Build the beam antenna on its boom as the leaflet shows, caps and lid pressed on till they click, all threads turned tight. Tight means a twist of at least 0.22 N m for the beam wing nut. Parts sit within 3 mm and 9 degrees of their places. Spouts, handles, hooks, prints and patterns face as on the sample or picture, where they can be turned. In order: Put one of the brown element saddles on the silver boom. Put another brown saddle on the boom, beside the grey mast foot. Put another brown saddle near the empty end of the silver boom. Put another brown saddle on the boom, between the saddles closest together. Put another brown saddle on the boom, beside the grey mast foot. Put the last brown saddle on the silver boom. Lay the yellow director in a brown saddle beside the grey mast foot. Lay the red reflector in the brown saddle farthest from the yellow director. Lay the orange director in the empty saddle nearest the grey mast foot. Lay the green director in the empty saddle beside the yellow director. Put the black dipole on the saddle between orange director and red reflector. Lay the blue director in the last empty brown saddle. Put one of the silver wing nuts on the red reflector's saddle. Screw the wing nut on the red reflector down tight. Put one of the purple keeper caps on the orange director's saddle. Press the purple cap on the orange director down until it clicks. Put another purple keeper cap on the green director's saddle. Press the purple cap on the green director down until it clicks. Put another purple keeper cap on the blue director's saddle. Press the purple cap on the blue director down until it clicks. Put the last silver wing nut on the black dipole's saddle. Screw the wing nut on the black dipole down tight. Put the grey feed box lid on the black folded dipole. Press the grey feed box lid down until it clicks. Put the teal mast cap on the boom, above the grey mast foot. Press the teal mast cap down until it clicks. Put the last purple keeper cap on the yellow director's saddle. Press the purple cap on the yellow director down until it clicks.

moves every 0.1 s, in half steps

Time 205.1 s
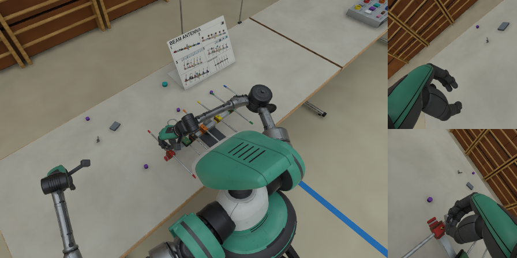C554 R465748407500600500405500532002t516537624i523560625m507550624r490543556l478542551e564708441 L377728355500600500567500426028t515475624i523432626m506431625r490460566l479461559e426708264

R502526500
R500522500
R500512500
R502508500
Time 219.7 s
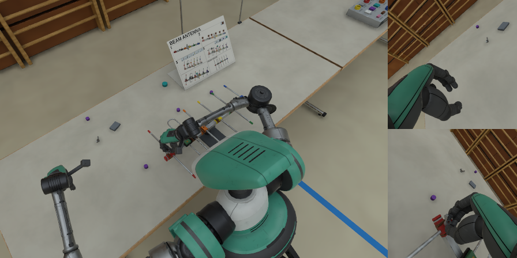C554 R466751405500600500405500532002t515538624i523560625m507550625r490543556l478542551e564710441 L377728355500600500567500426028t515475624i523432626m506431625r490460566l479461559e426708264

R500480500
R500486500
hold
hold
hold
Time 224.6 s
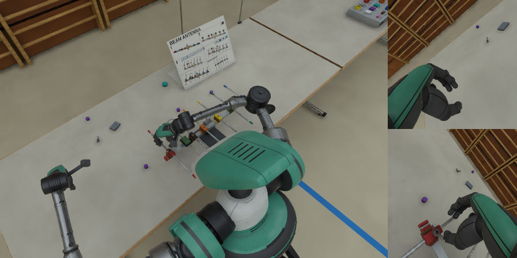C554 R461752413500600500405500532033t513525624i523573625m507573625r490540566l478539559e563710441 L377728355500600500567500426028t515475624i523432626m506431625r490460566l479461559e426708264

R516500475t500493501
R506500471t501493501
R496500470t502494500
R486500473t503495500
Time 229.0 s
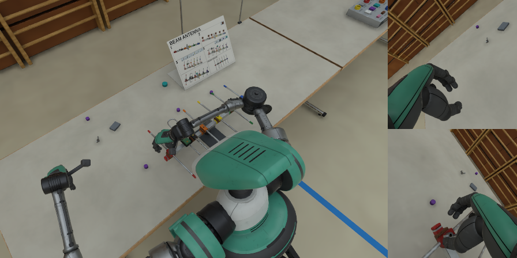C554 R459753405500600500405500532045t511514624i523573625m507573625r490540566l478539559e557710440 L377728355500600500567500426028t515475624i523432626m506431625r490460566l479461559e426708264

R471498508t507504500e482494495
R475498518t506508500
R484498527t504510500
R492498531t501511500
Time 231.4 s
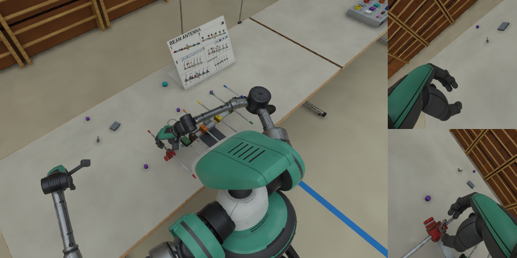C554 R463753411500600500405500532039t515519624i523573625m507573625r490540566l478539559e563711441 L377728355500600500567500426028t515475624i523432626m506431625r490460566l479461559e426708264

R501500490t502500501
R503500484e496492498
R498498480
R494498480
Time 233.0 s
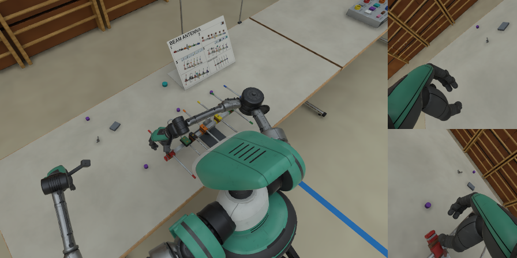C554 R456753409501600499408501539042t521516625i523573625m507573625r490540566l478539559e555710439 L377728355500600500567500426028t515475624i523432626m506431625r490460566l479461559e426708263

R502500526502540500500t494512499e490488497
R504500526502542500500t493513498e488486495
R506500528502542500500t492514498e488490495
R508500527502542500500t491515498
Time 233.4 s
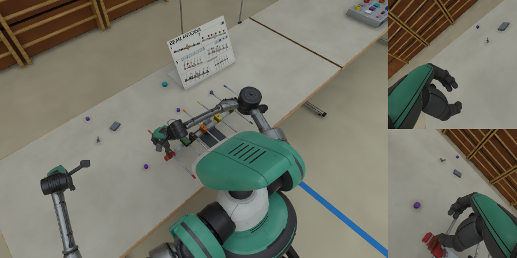C554 R457753412500600499423501564042t521516625i523573625m507573625r490540566l478539559e553708438 L377728354500600500567500426028t515475624i523432626m506431625r490460566l479461559e426708263

R510500529502542500500t490516497
R512500529502540500500t489516497
R516500531502540498500t488517497
R518500531502542498500t486518496
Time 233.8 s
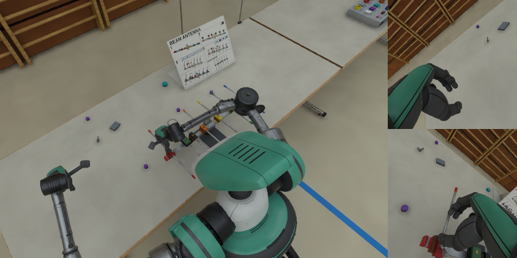C554 R459753414500600499445501584042t522516625i523573625m507573625r490540566l478539559e549708437 L376728354500600500567500426028t515475624i523432626m506431625r490460566l479461559e426708263

R520500529502542498500t485519496e492492497
R524500528502540498500t484520495
R524500528502536498500t482520495
R524500526502532498500t481521495
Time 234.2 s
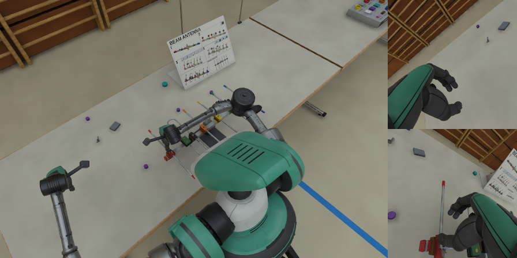C554 R462753416500600499471501596042t522516625i523573625m507573625r490540566l478539559e546707435 L376728354500600500567500426028t515475624i523432626m506431625r490460566l479461559e426708263

R520500523502520498500t480522494
Rt480523494
R516500521t480524493
Rt480525493
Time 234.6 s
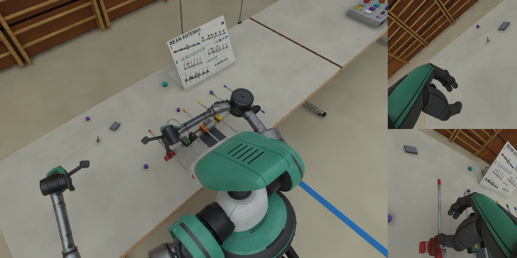C554 R462753416499600499477501597042t522516625i523573625m507573625r490540566l478539559e544707435 L376728354500600501567500426028t515475624i523432626m506431625r490460566l479461559e426708263

hold
Rt479526492
R513500519t479527492
R505500514
R497500508t479527491
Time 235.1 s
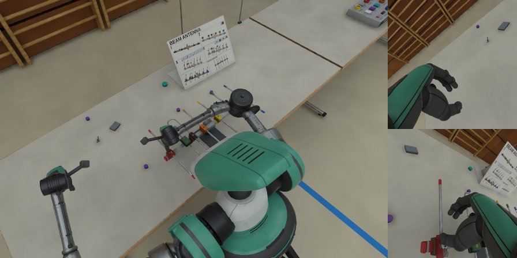C554 R461753415500600499477501597040t518519625i523573625m507573625r490540566l478539559e543707434 L376728354500600500567500426028t515475624i523432626m506431625r490460566l479461559e426708264

R490500505t480527491
R488498503
R494488506t488524492e494484494
R499476510502498500500e504470498
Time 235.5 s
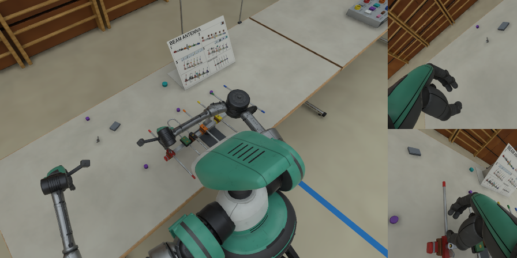C554 R459752414500600499477501597024t507535621i523573625m507573625r490540566l478539559e540706432 L376728355500600500567500426028t515475624i523432626m506431625r490460566l479461559e426708264

R495470508502490500500t491515494e508464497
R484476495500480500500t504492503i500498500m499498500e502474496
R467500484500468500500t510482507e496494496
R454526477500460500500t510482506e486514495
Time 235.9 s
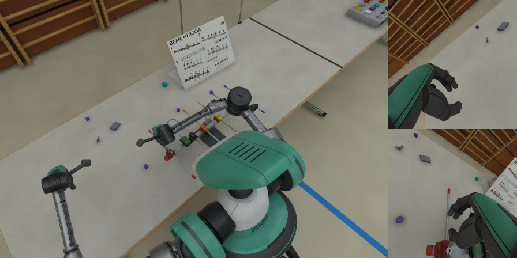C554 R454750413501600500460500592026t508530622i523572625m506572625r490540566l478539559e540701432 L377728355500600500567500426028t515475624i523432626m506431625r490460566l479461559e426708264

R446540474500452502500t509488503e486520495
R444546472498448502500
R442544472498448502500
R444544474500450502500
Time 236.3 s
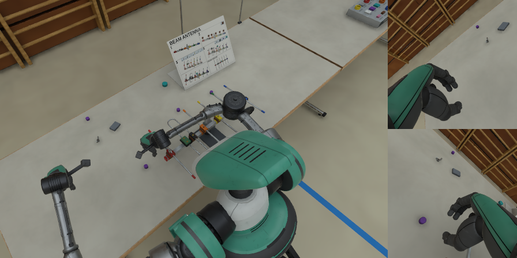C554 R442759407501600500429501571034t515522624i523571625m506571625r490540566l478539559e536706430 L377728355500600500567500426028t515475624i523432626m506431625r490460566l479461559e426708263

R452542478500458502500
R465538485500468502500
R481532491500482502500
R494526496e498508500
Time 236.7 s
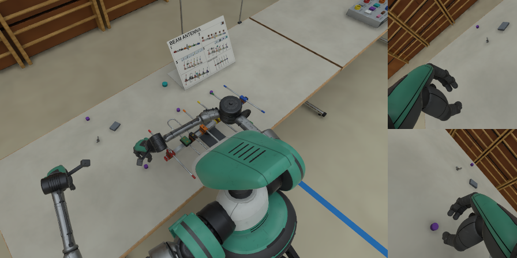C554 R435767404501600500417501556034t515522624i523571625m506571625r490540566l478539559e533712429 L377728355500600500567500426028t515475624i523432626m506431625r490460566l479461559e426708263

R498514498498498502500
hold
hold
hold
R500508500
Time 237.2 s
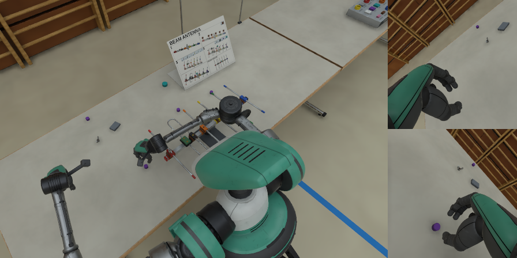C554 R435768404500600499417500555034t515522624i523571625m506571625r490540566l478539559e533712429 L377728355500600500567500426028t515475624i523432626m506431625r490460566l479461559e426708264

R498520498
R496538496
R494550494
R496550496
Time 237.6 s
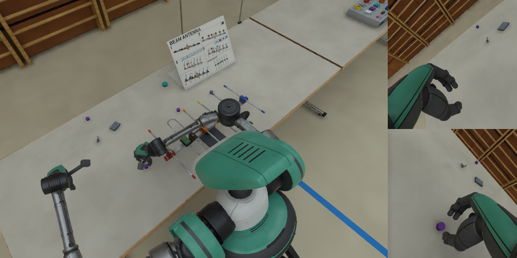C554 R434776403500600500417500555034t515522624i523571625m506571625r490540566l478539559e532716428 L377728355500600500567500426028t515475624i523432626m506431625r490460566l479461559e426708264

R498540498t500502500i500498500m500498500
R500530500i500499500m500499500e496508496
R502522500t501507499i500497499m500498499r500500498l501501499
R502510500t500499500i500501500m500501500r499500500l501500501
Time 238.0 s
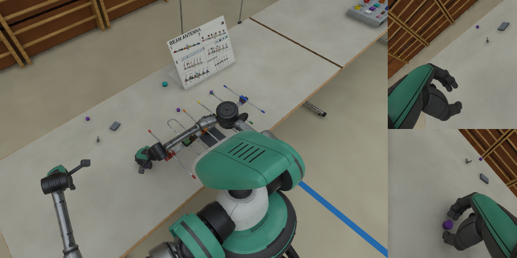C554 R434783403500600500416500555030t515525624i523570625m506570625r490540566l479539559e531719427 L377728355500600500567500426028t515475624i523432626m506431625r490460566l479461559e426708264

Rt500502500i500499500m500499500r500500499l501500500
R500500500t500499501i501500501m500500501r500500501l500500501
Rt500501500i500501500
Rt500506499i500498499m500497499r500500499l500500499
Rt500503500i500495500m500496500r500500501l500500501
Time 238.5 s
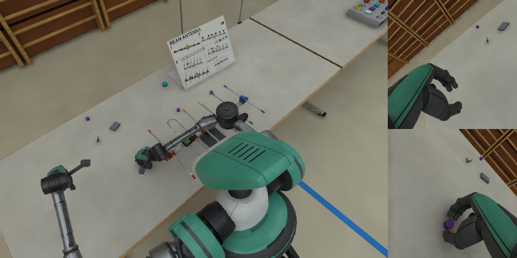C554 R434783403500600500417500555027t515527624i523570625m506569625r490540566l479539559e531719427 L377728355500600500567500426028t515475624i523432626m506431625r490460566l479461559e426708264

Rt500502501i500497501m500496501r500500501l500500501
Rt500501501i500497501m500497501r500500501l500500501
Rt500503500i500495500m500495500
Rt500504500i500494500m500494500
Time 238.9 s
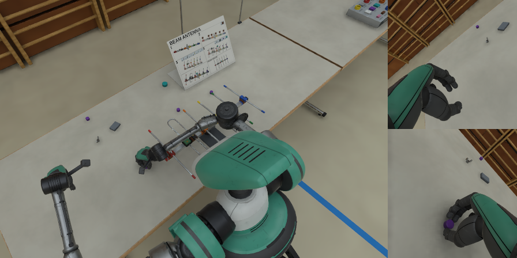C554 R434783403500600500417500555019t515530624i524565626m506564626r490540567l478539560e531719427 L377728355500600500567500426028t515475624i523432626m506431625r490460566l479461559e426708264

Rt500504500i500494500m500495500
Rt500501500i500494500m500495500
Rt500502499i500498499m500499499
Rt500507498i499497498m500497498r500500498l500500498
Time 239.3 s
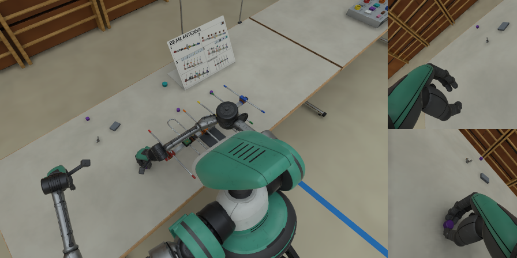C554 R434783403500600500417500555014t515530625i524559626m506559626r490540567l478539560e531719427 L377728355500600500567500426028t515475624i523432626m506431625r490460566l479461559e426708264

Rt501513496i499497498m500496497r500500497l501500497
Ri499495498r500500497
Rr500500497l501501497
Rm500495498r500500497
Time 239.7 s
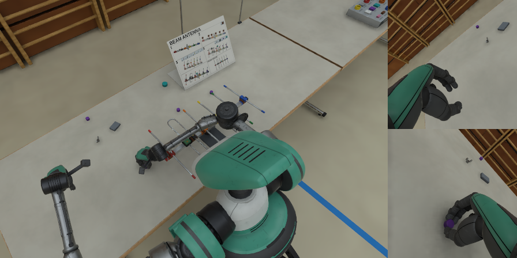C554 R434783403500600500417500555012t515533624i524560625m506560625r490540563l479539557e531719427 L377728355500600500567500426028t515475624i523432626m506431625r490460566l479461559e426708264

Rr500500497l501500498
Rr500500497l500500498
R500496500
R500486500r500501497l500500498
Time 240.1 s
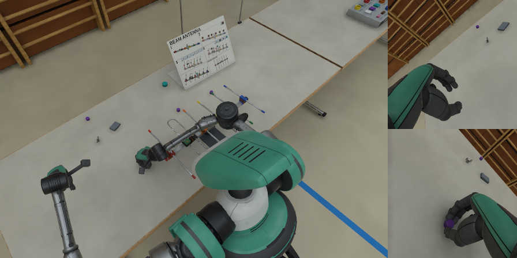C554 R434783403500600500417500555012t515533624i524560625m506559625r490540560l479540554e531719427 L377728355500600500567500426028t515475624i523432626m506431625r490460566l479461559e426708264

R500472500
R500446500r500501498l500501498
R500422500
R500404500r499501498e504452502
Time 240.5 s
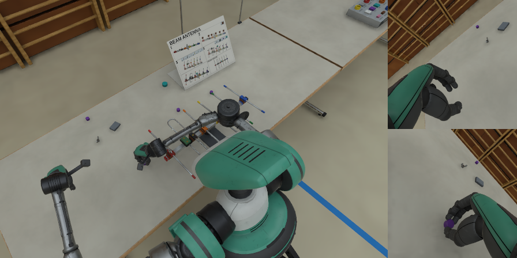C554 R434772403500600500417500555012t515533624i524560625m506559625r490541557l478541552e532715428 L377728355500600500567500426028t515475624i523432626m506431625r490460566l479461559e426708264

R504400500e506448502
R517402509r500501499l500501499
R536412519
R559436532
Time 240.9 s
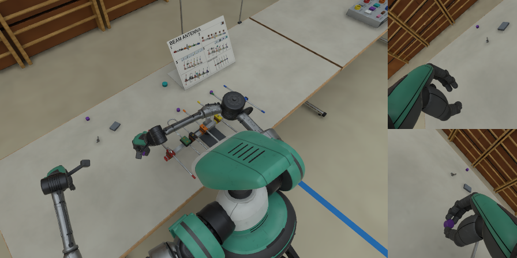C554 R437752405500600500417500555012t515533624i524560625m506559625r490542556l478542551e536705430 L377728355500600500567500426028t515475624i523432626m506431625r490460566l479461559e426708264

R579462542e579480538
R590482547
R592490549
R592496549
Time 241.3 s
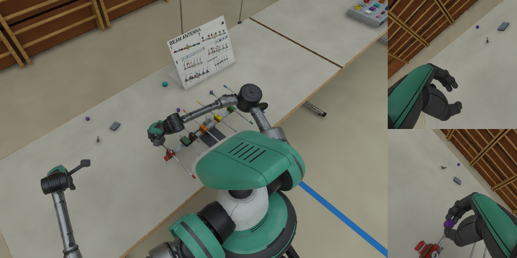C554 R455746415499600500417500555012t515533624i524560625m506559625r490542556l478542551e554703438 L377728355500600500567500426028t515475624i523432626m506431625r490460566l479461559e426708264

R592494549
R592494549e601504512
R592496549e603504504
R592494549e608510498
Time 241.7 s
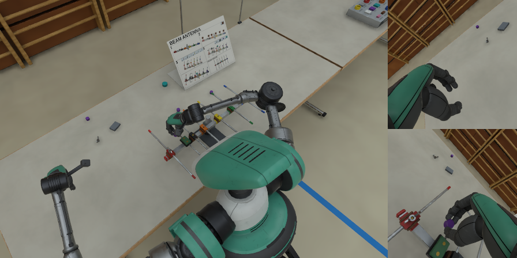C554 R475745425500600500417500555012t515533624i524560625m506559625r490542556l478542551e577705441 L377728355500600500567500426028t515475624i523432626m506431625r490460566l479461559e426708264

R592494549e608514490
R592494547e601510480
R590494547
R582494544
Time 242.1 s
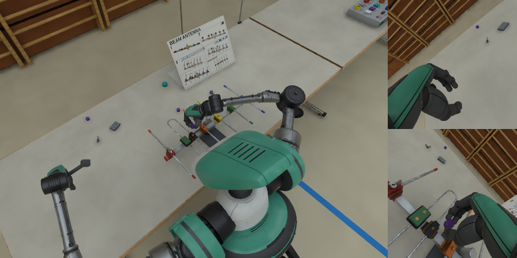C554 R495744436500600500417500555012t515533624i524560625m506559625r490542556l478542551e599708438 L377728355500600500567500426028t515475624i523432626m506431625r490460566l479461559e426708264

R567498537
R542508523
R519516509
R506514502
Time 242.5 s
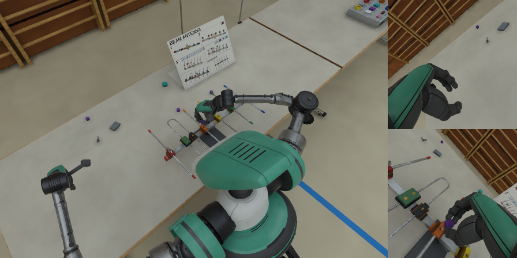C554 R505745441500600499417500555012t515533624i524560625m506559625r490542556l478542551e610710433 L377728355500600500567500426028t515475624i523432626m506431625r490460566l479461559e426708264

hold
hold
hold
R502508500
R504516500
